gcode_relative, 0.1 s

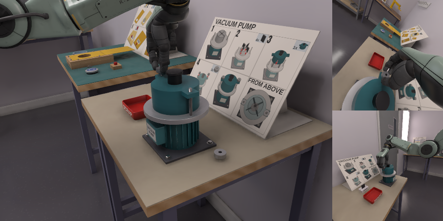R 672 -79 200, 0 0 -100, 21 98 0, 20, tips 20 35 148, 31 75 150, 8 74 150, -13 52 68. Base. Camera 344 -696 405, 43 79 -44, 86 -50 -6

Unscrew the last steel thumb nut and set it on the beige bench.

G91 G1 X0.0 Y0.0 Z0.0 A0.0 B0.0 C-0.4 S6.0
M100 (thumb) 1.1 -11.9 4.0
M100 (index) 0.9 4.7 1.7
M100 (middle) 0.2 5.3 2.5
